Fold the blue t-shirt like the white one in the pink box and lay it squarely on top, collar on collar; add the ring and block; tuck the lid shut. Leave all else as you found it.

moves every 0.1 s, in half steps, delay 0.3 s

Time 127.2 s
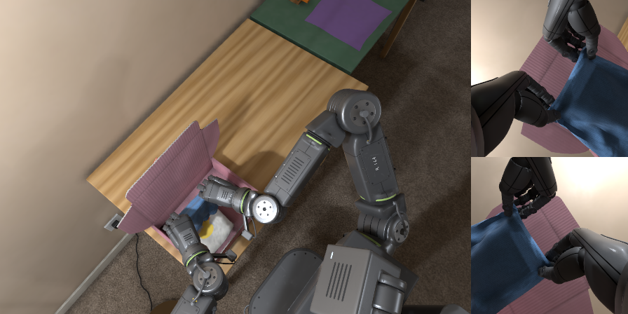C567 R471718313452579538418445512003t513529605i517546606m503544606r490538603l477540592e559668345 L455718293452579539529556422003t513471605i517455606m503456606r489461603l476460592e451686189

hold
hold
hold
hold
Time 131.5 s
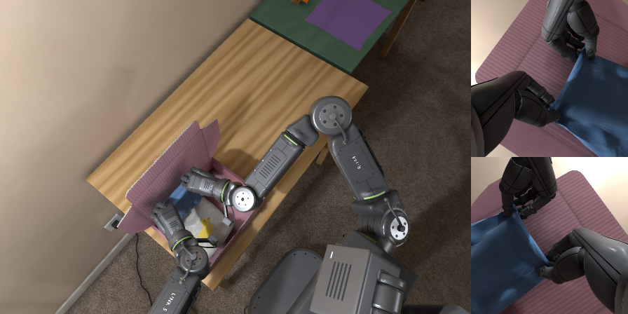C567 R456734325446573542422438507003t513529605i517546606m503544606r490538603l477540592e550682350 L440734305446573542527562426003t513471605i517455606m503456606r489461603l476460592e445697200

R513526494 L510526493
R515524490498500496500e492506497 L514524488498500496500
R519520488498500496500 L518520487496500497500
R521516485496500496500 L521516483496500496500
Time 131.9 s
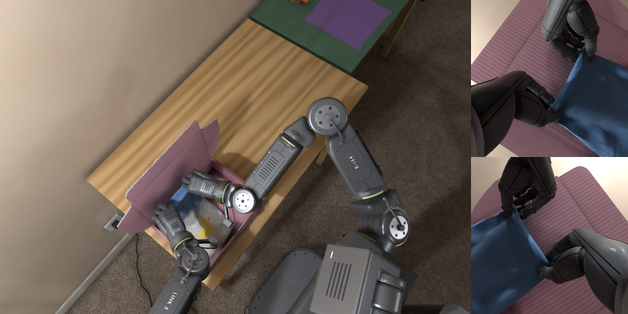C567 R456738324446574541421439508003t513529605i517546606m503544606r490538603l477540592e548685351 L441738304447574541527561426003t513471605i517455606m503456606r489461603l476460592e444698200

R525516483496500496500 L522516482496500496500
R525516483496500496500 L525516483495500494500
R523516484496500493500 L525516483495500494500
R523516484496500493500 L522516482495500494500
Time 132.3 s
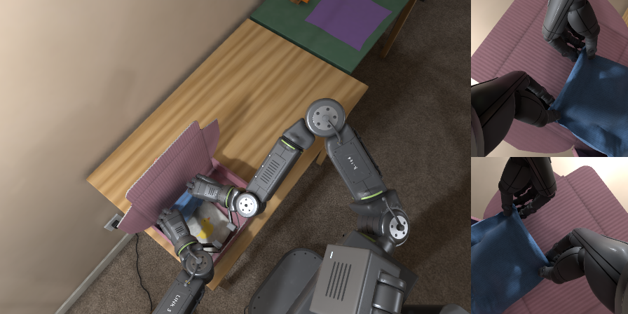C567 R460742321449576539420441509003t513529605i517546606m503544606r490538603l477540592e548685351 L445742301449576540529559424003t513471605i517455606m503456606r489461603l476460592e444700199

R521516485495500494500 L521516483495500494500e501498497
R521514485495500494500 L519514484495500494500e502496499
R519514488495500494500 L518512487495500494500
R519512488495500494500 L516512487495500494500
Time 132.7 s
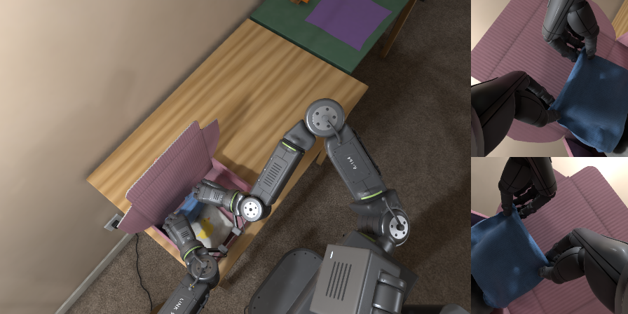C567 R464745318452579537417445510003t513529605i517546606m503544606r490538603l477540592e547686351 L448745298452579537531555422003t513471605i517455606m503456606r489462603l476460592e444700199

R517512489495500494500 L514512488495500494500
R513510491495500494500 L513510491495500494500
R512508492 L512508492
R509506496498500496500 L508506494498498496500
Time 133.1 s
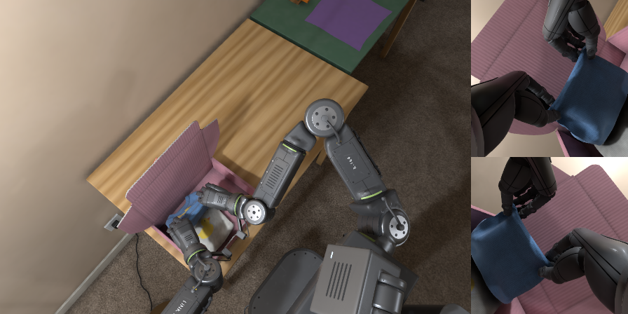C567 R467748316455582534415448512003t513529605i517546606m503544606r490538603l477540592e547686351 L451748296455582535533551421003t513471605i517455606m503456606r489462603l476460592e444700198

R505502497
hold
hold
hold
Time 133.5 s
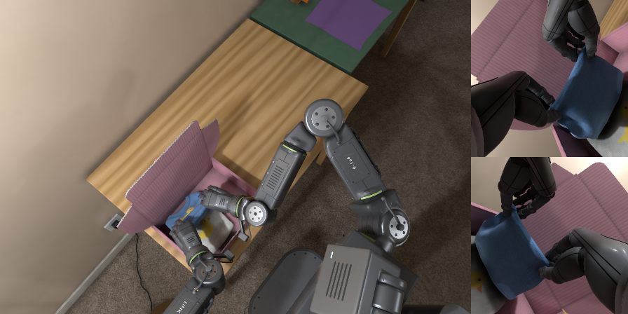C567 R468749315457584533414450513003t514529605i517546606m503544606r490538603l477540592e547687351 L452749295457584533535550420003t513471605i517455606m503456606r489462603l476460592e444700198

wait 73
R507502496499500498500 L507502496497500499500
R513506494496500496500 L512506492496500497500
R517510489495500494500 L515510490495500494500
R519514488494500492500 L516512487494500492500
R518516487494500492500 L518516487493500490500
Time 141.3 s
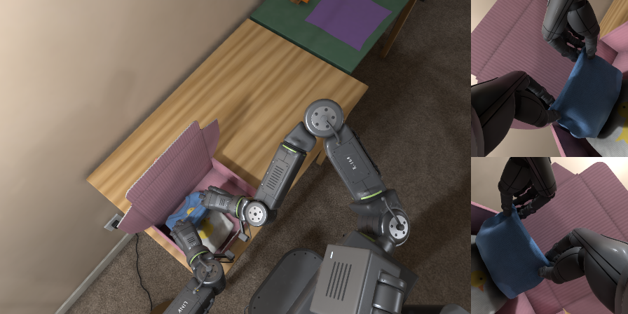C567 R469749315458585533414452513003t513529605i517546606m503544606r490538603l477540592e547686351 L453749294457584532535548420003t513471605i517455606m503456606r489462603l476460592e444700198

R520518486493500490500 L519518484493500490500
R521520485492498488500 L521520483492500488500
R521522485489498487500 L521522485489500487500e500494500
R522524487488500486500 L521524485488500486500e501494502
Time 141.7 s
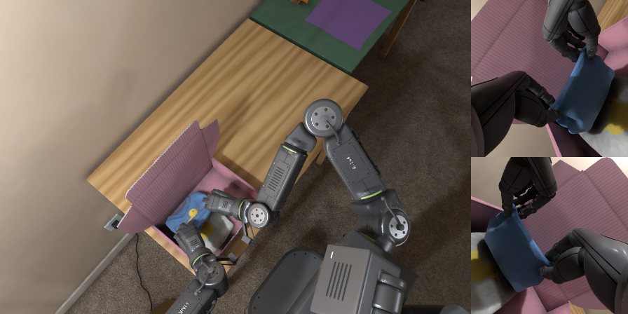C567 R472752312462588529411457515003t513529605i517546606m503544606r490538603l477540592e547687351 L456752292462588529538543418003t513471605i517455606m503456606r489462603l476460592e444701198

R522526487487500484500 L521526485488500486500e501496502
R520526486487500484500 L521528485487500484500
R520526486487500484500 L520528486487500484500
R518526487487500484500 L516526487487500484500
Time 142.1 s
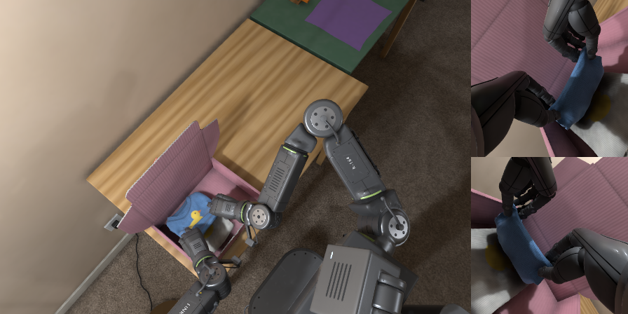C567 R476757310470593523408466518003t514529605i517546606m503544606r490538603l477540592e547688352 L460757289470593523541534416003t513471605i517455606m503456606r489462603l476460592e444701198

R517526489487500484500e498500501 L514526488487500484500
R513524491488500486500e496504500 L513524489487500484500
R513522494489500487500 L512522492488500486500
R511520495491500487500 L510520493489500487500
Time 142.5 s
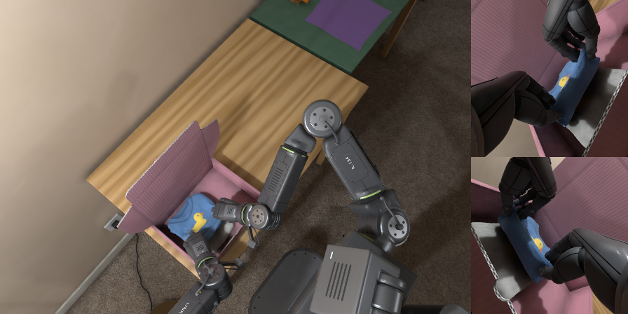C567 R479763307481597514405478520003t514529605i517546606m503543606r490538603l477540592e546690352 L463763286481597515544522413003t513471605i517455606m503456606r489462603l476460592e444701198

R509518496492500488500 L509516496491500491500
L505510497495500494500
hold
R503500501
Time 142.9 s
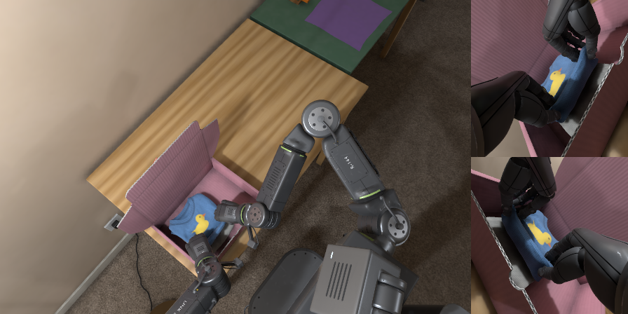C567 R481767305488599509403487521003t514528605i517546606m503543606r490538603l477540592e546690352 L465767285488599509546513412003t513471605i517455606m503456606r489462603l476460592e444701199

hold
hold
R504502498499502498500 L502502499499502498500
R504504498496502497500 L504506498496502497500
R505508497495502494500 L504508498496502496500
